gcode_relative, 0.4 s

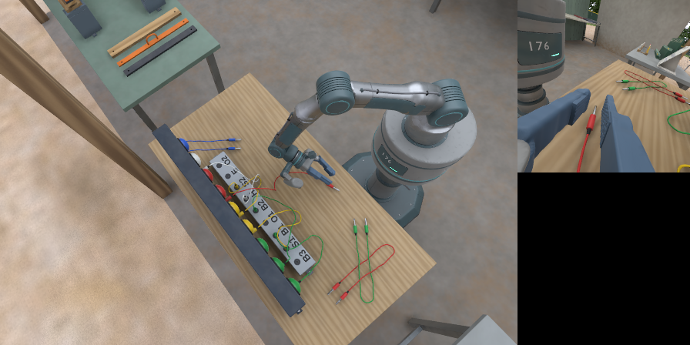R 425 -97 76, -32 87 -37, 93 36 2, 23. Base. Camera 836 157 1382, -15 -33 -93, -78 61 -9

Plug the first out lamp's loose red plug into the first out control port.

G91 G1 X-0.5 Y0.3 Z-13.1 A0.3 B1.0 C-0.3 S23.0
